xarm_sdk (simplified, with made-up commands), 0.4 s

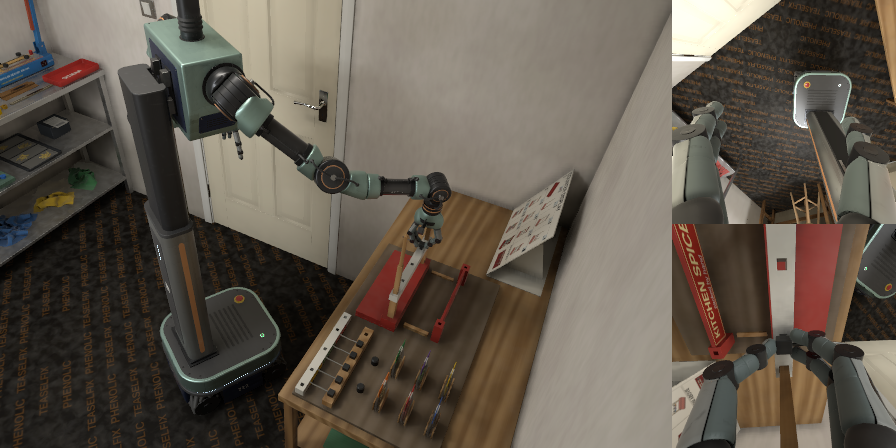R 534 -559 193, 2 6 -100, -53 85 4, 13, tips 0 -15 145, 12 15 146, -12 14 147. L 243 255 185, 0 4 -100, -5 -100 -4, 126, tips 0 75 145, 12 -74 147, -12 -74 147. Base. Camera -400 -1399 1329, 43 61 -66, 84 -54 5
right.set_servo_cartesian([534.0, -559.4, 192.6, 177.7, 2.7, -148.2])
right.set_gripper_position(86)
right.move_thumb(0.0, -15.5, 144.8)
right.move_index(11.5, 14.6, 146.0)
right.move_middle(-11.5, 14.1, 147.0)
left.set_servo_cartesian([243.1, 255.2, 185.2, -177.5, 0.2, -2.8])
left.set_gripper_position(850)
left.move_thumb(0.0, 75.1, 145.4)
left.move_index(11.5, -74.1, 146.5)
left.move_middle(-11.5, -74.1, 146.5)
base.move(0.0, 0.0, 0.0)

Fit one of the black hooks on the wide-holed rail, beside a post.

right.set_servo_cartesian([534.0, -558.8, 184.3, 177.7, 2.7, -148.2])
right.set_gripper_position(0)
right.move_thumb(0.0, -6.7, 141.6)
right.move_index(11.5, 7.8, 143.8)
right.move_middle(-11.5, 5.3, 144.0)
left.set_servo_cartesian([242.6, 255.0, 185.3, -177.4, 0.1, -2.8])
